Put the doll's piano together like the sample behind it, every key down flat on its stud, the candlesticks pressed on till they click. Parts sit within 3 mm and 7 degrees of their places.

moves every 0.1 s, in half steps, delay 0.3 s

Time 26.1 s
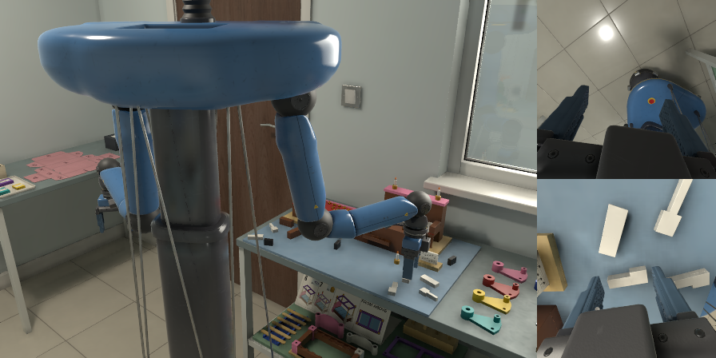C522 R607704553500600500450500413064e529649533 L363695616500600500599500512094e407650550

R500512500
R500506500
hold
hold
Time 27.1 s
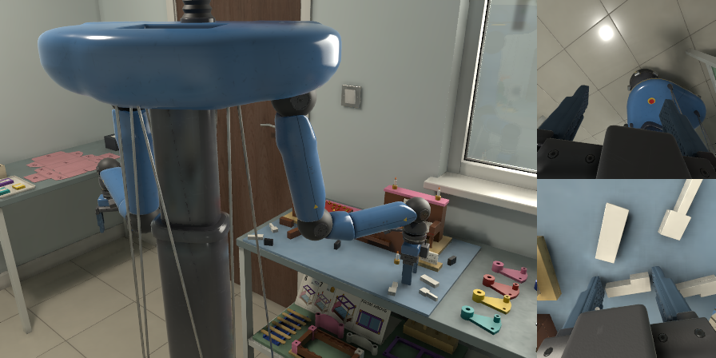C522 R607708553500600500450500413064e529649533 L363695616500600500599500512094e407650550

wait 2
R497484508500492500500
R490462519500482500500
R483436537500466500500
R477414553500450498500
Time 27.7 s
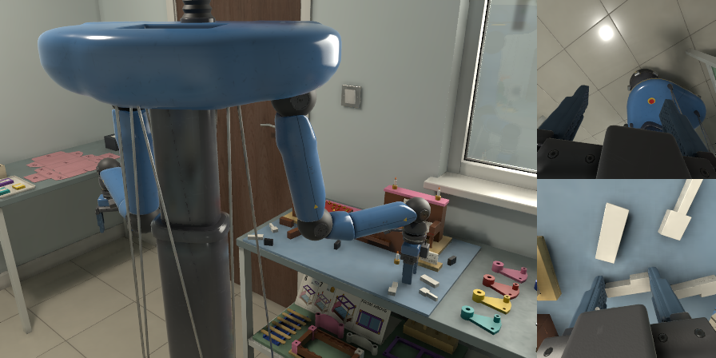C522 R607708554500600500451500413055e529649534 L363695616500600500599500512094e407650550

R469404575503432490500
R466406591506418481500
R463416600507410475500
R461430604505406475500
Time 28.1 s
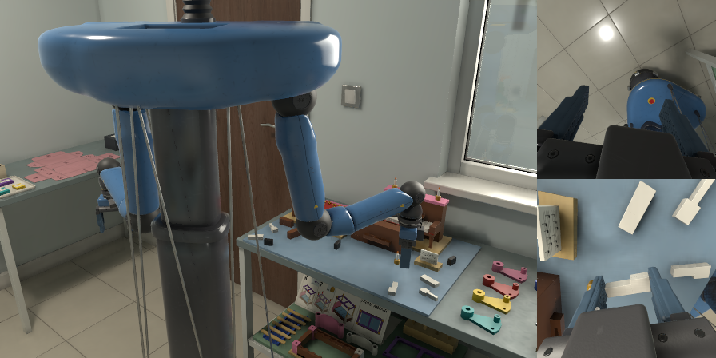C522 R603692563502600500480501402055e528649535 L363695616500600500599500512094e407650550

R457456604500406484500
R457482602495408491500
R457498602491410495500
R455502601489408495500
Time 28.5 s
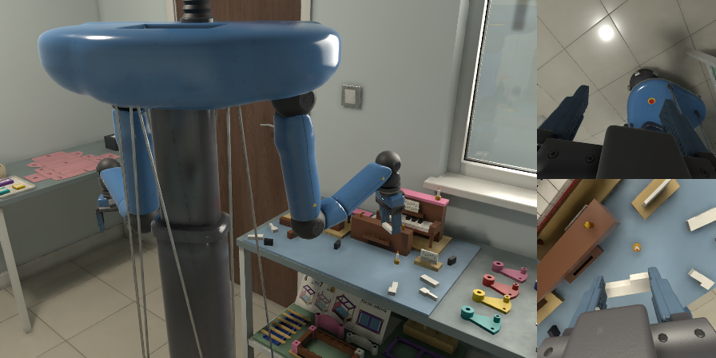C522 R594675585516598510547501412055e525649538 L363695616500600500599500512094e407650550

R453500601489408495500
R453502599488408498500
R452508597486408500500
R454514597484408502500
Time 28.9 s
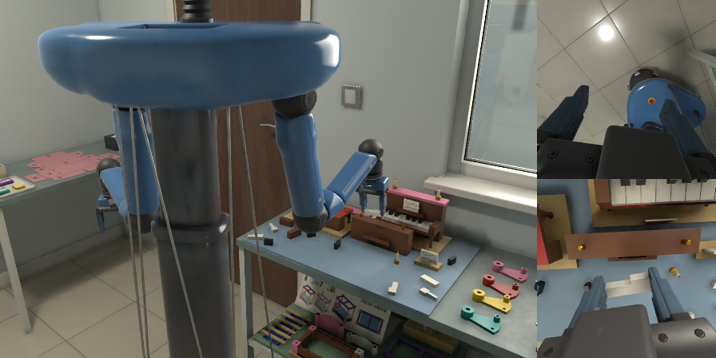C522 R585675607513598513592493463055e529647547 L363695616500600500599500512094e407650550

R456520593482410504500
R459524584485416506500
R465526571489430506500
R473526556494446503500
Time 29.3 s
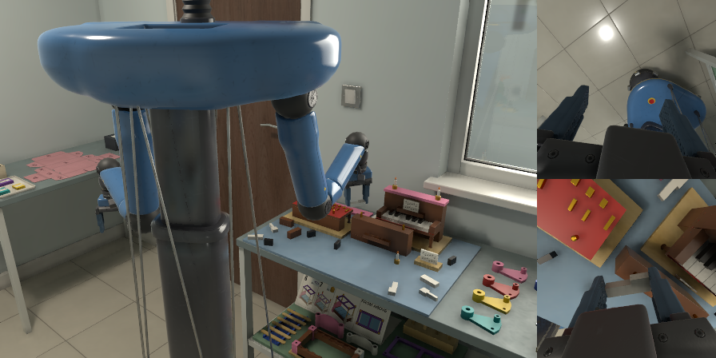C522 R575677629505600507595494532055e533642562 L363695616500600500599500512094e407650550

R484524534500466500500
R492522517502482500500
R497518506500492500500
R500510502500498500500
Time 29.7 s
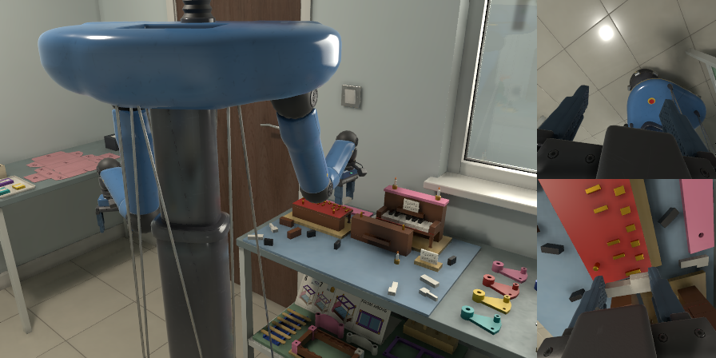C522 R568683644500600499569500573055e534637573 L363695616500600500599500512094e407650550

R500504500
R500502500
hold
R500500500
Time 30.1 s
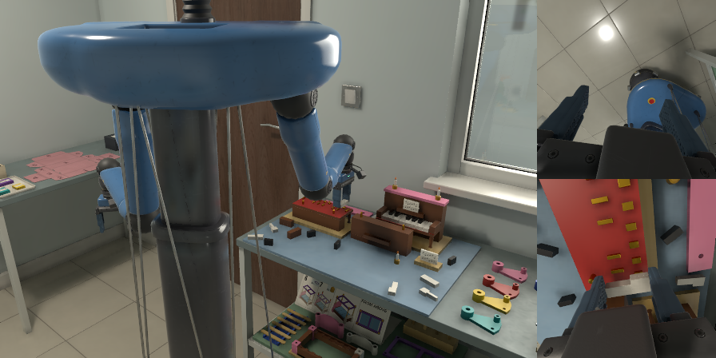C522 R567686645500600500564500576055e534637573 L363695616500600500599500512094e407650550

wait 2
R500502498
R500504498
R500508500
R500512500
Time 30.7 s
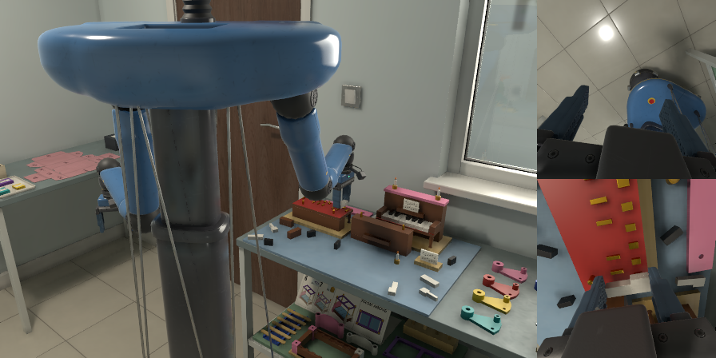C522 R567687645500600500565500576055e534637573 L363695616500600500599500512094e407650550

R500512500
R500512500
R500510500
R500508498
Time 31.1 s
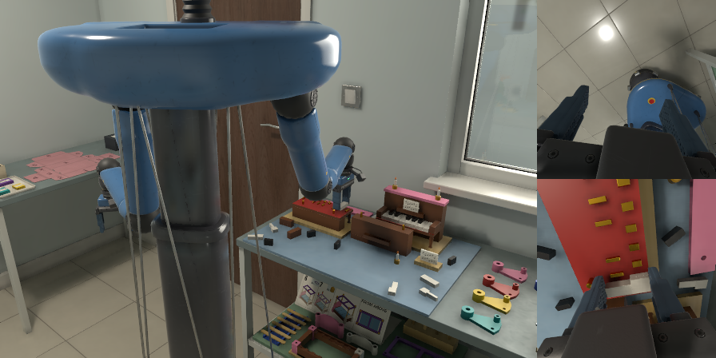C522 R567689645500600500565500576055e534637573 L363695616500600500599500512094e407650550

hold
hold
R500500500500500500510
R500500500500500500507
